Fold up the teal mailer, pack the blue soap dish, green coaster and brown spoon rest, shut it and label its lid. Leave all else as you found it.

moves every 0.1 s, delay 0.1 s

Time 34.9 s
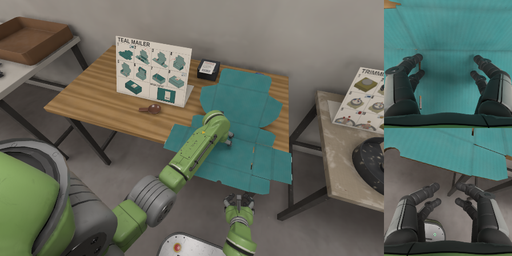C553 R546696311523567570597483484030t518477646i518523647m482523647r482477647e567634202 L528679376516591539595497468099t518558647i518443647m482441647r482558647e473623290

Lr500497501
hold
Lm500503500
hold
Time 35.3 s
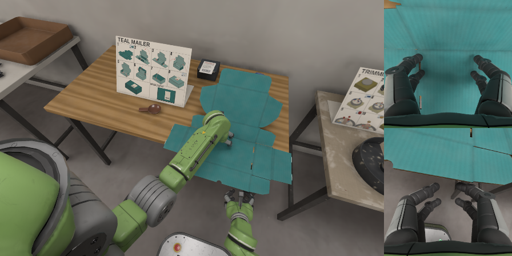C553 R547696313522567571597485484030t518477646i518523647m482523647r482477647e565634202 L528679376515591539595498469099t518558647i518443647m482441646r482559646e473623290

hold
Lm500504501
R500502503 Lm500504501
Lr500496501
hold
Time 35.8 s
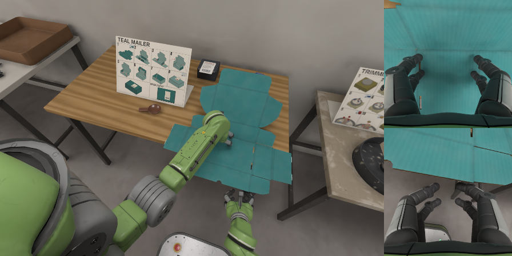C553 R547697314523567571597485484030t518477646i518523647m482523647r482477647e565634203 L528679376515591539595498469099t518558647i518443647m482441646r482559646e473623290

hold
R503496508
R504491513
R502483508499500501500 Lm500505501
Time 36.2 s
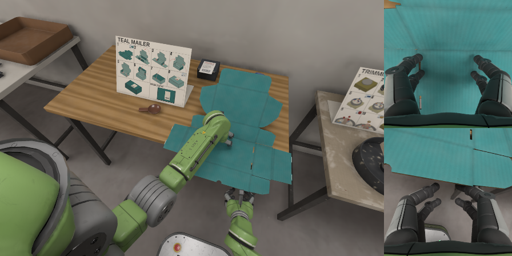C553 R548695316523567571597485484030t518477646i518523647m482523647r482477647e563635203 L528680376515591540595498469099t518558647i518443647m482441646r482559646e473623290

R499475501498501502500 Lr500495502
R499469500494502503500e496498500
R500466504491503505500e489501507
R502467511490503507500
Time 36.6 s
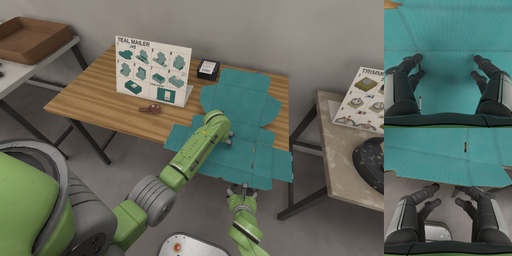C553 R548684316521573565598488482030t518477646i518523647m482523647r482477647e561633203 L528678376515590540595498469099t518558647i518443647m482441646r482559646e473622290

R503469517489504507500
R505473523487505507500 L498514499m500505501r500494503
R507477528485506508500
R508482532486506508500
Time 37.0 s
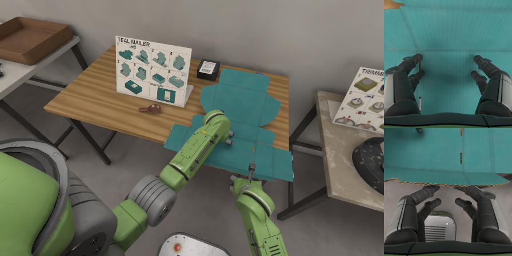C553 R550674323516585549597496476031t518477646i518523647m482523647r482477647e552635218 L528679376515590540595497470099t518558647i518443647m482442646r482559647e473623290

R509487533488505507500 Lm500505501r500493502
R509494532491503505500
R508500530493502503500i500498499 Lr500492501
R507507526495502502500 L497511497500501503500
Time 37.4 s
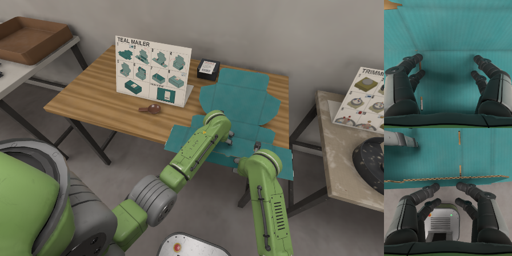C553 R553672335511593536596500472031t518477646i518524647m482523647r482477647e549633238 L529679376515590540596497471099t518558647i518443647m482442647r482560647e473623289

R507510523495502502500t501500501
R506513518493501502500 Lr500491501
R505513515492501503500
R503511509494501502500 Lr500491501
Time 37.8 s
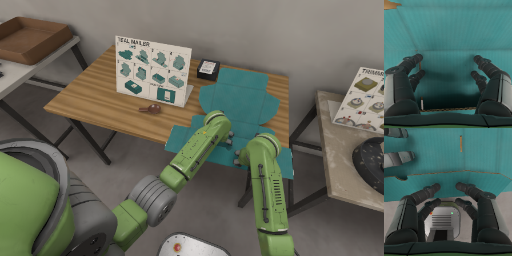C553 R555675343507596528596501471027t518480645i518523646m482523647r482477647e550632251 L529679377515590541596498471099t518558647i518443647m482442647r482559647e474623290

R503510504496501500500
Rt502495503i500500501
R502509501498501499500
R500504496503502498500t502494503 L498511498
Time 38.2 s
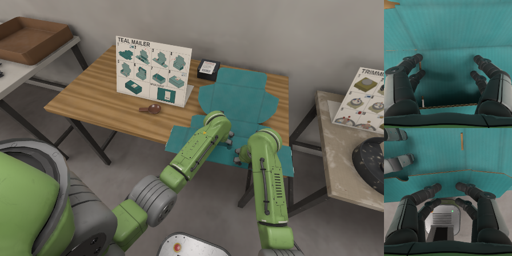C553 R555675343507596527596501471026t518480645i518523647m482523647r482477647e550631252 L529679377515590541596498471099t518558647i518443647m482443647r482558647e474623290

R498498489507501496500t501493503 Lm500504501
R495493482507500496500 Lr500492501
R493490478505499497500t500495501 Lm500504501
R491493475504499497500
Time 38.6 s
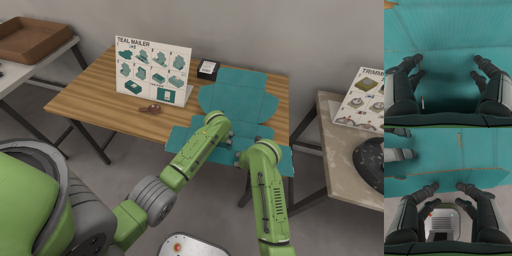C553 R553672336511593536596500471032t519475648i518523647m482523647r482477647e549633239 L528679376515590540596498470099t518558647i518443647m482442647r482558646e473623289

R490497473505498497500t500498500
R491504472507497495500
R492509473510495494500t499502499
R493513476511495493500t499503499
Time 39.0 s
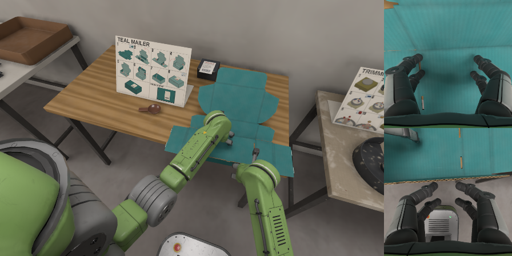C553 R550672325515587547597497476033t519474648i518523647m482523647r482477647e551634221 L529679376514590540596498470099t518558647i518443647m482442647r482558646e473623289

R495513480511495493500t499503499 L497509498r500493502
R497509488 L497499498
L497489498
L499487500
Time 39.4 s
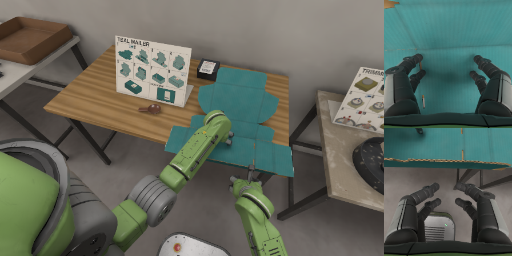C553 R548676319518581556598493479030t518476647i518523647m482523647r482477647e555633210 L528677375513591540595499470099t518558647i518443647m482445647r482553648e473622289

R499500499 Lm500498500r500503500
Lm500497499r500506499
R500500498501500500500
R500500499
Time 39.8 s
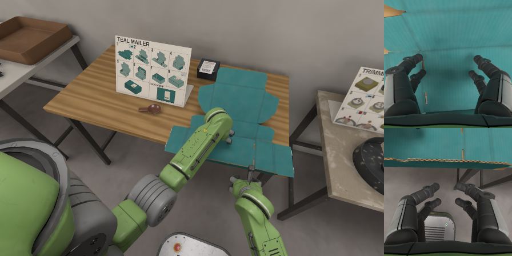C553 R548676319518581556598493479030t518476647i518523647m482523647r482477647e555633210 L528676375513591540595500470099t518558647i518443647m482443647r482556647e473621289

hold
L499500499
hold
R499499498
hold
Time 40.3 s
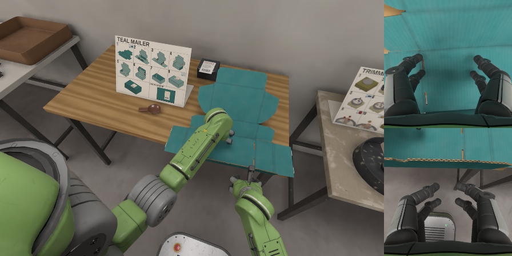C553 R549676319518581556598493479030t518476647i518523647m482523647r482477647e555633209 L528676375513591540595500470099t518558647i518443647m482442647r482557647e473621288

R499499498
R499499499
hold
hold
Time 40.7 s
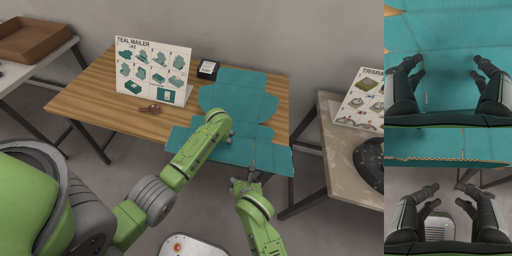C553 R548675319518581556598493479030t518476647i518523647m482523647r482477647e555633209 L528676375513591540595500470099t518558647i518443647m482442647r482557647e473621289

R525479504492503501500t500495500i500505500m500506500r500495500e484503519 L473493502497498505500t500493500i500505500m500506500r500496500
R551460511484506503500t500494500i500507500m500507500r500493500 L446486505493495509500t500487500i500510500m500511500r500490500
R563459524482505504500 L433483507491494510500t500488500i500511500m500512500r500489500
R566471536482503505500 L432485508490495510500i500511500m500512500r500489500
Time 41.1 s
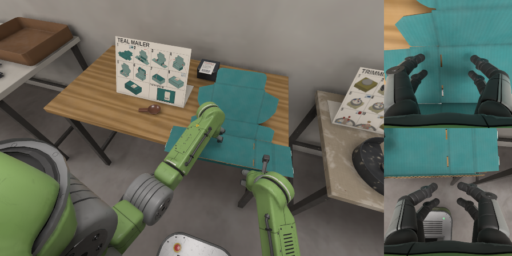C553 R565665324517590541597493475041t518471647i518528647m482529647r482471647e548633226 L510672377502594533596507475080t518547647i518451647m482452647r482549647e470619290

R565486545484502506500 L434485508489496510500t500497500i500511500m500512500r500489500
R563499550487500506500 L438485507490496510500t500497500i500512500m500512500r500489500
R557509550490499506500 L460489504493497507500t500495500i500512500m500512500r500488500
R551513549492498506500 L483495500t500493500i500512500m500512500r500488500
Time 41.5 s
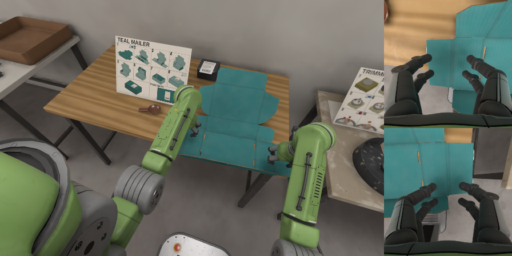C553 R591664343508597521597498476043t518470647i518530647m482530647r482470647e560625261 L486667379490597521596515478062t518542647i518464647m482465647r482537647e466614293

R536510536495498504500 Lt500489500i500512500m500512500r500488500
R516504517 Lt500488500i500513500m500512500r500487500
Lt500488500i500513500m500512500r500487500
Lt500487500i500512500m500511500r500487500
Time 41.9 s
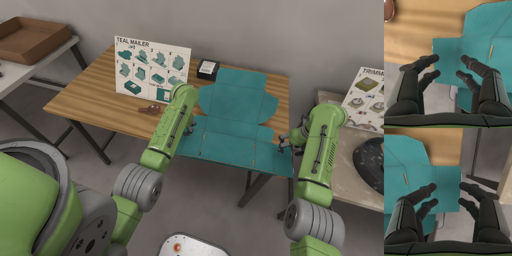C553 R600667352503599516598500478043t518470647i518530647m482530647r482470647e566620273 L485667378489597520596516478034t518528647i518479647m482480647r482522647e465614293

Lt500487500i500506500m500505500r500494500
R500500500 Lt500495499i500503499m500502499r500497499
Lt500490496i500517493m500517494r500483493
R500500500 L500501501t500496500i500502500m500502500r500498500
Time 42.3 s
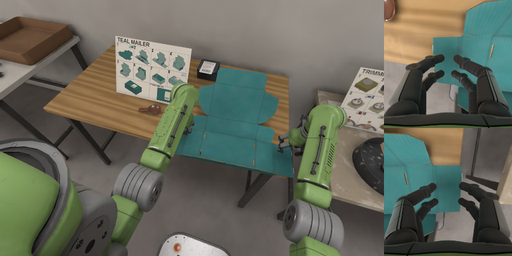C553 R600667353504599517597500478043t518470647i518530647m482530647r482470647e567620273 L485667379489597520596516478012t518517646i518488645m482488645r482512646e466614294

Lt500494498i500508497m500507497r500492497
Lt500486494i500517491m500518491r500482491
Lt500501501i500498501m500498501r500502501
Lt500504503i500490504m500493503r500507503
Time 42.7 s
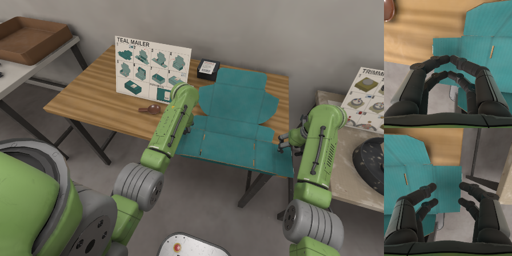C553 R600667353504599517597500478043t518470647i518530647m482530647r482470647e567620273 L485667379489597520596516478000t518509644i518497643m482494644r482506644e466614294

R501500503502500500500 L501500503502500500500i500490504
R503501515507500499500 L506501515506501499500
R506503527513500497500 L511502527511502497500
R507506533516500496500 L512505533514503497500
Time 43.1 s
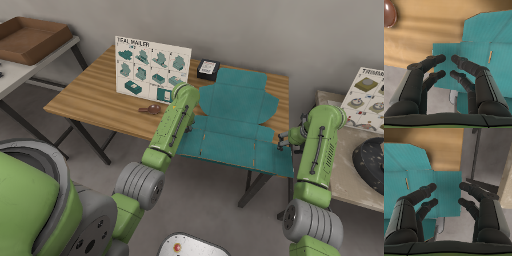C553 R601667359505596526597500478043t518470647i518530647m482530647r482470647e567622274 L487668385491596528596516478010t518513647i518487646m482487646r482512647e467615296

R507509532517500496500 L510510532515503497500
R506517526517500496500e498520495 L506518527515502496500e500508501
R505523520516500496500 L502523521514502496500
R503521513510500497500 L500521514
